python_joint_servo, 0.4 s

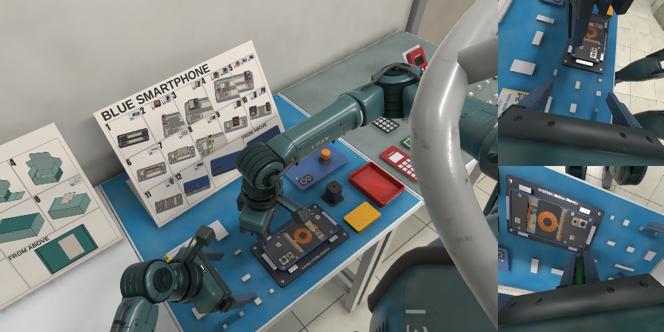R joints 72 33 -87 107 -107 88 57, 407 -98 883, 0 0 -100, -29 96 0, 12. L joints 50 33 -68 98 88 -65 -53, 401 8 866, -16 -62 -76, -97 25 0, 100. Torso joints 416. Base. Camera 151 191 1525, 46 -48 -75, -77 -64 -7
right.servo_j([1.255, 0.577, -1.521, 1.875, -1.862, 1.531, 1.002])
right.gripper.move(0.012)
left.servo_j([0.877, 0.580, -1.191, 1.717, 1.544, -1.142, -0.917])
left.gripper.move(0.100)
torso.move(0.416)
base.move(0.000, 0.000, 0.000)

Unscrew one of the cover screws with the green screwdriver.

right.servo_j([1.310, 0.579, -1.594, 1.880, -1.832, 1.477, 0.036])
right.gripper.move(0.000)
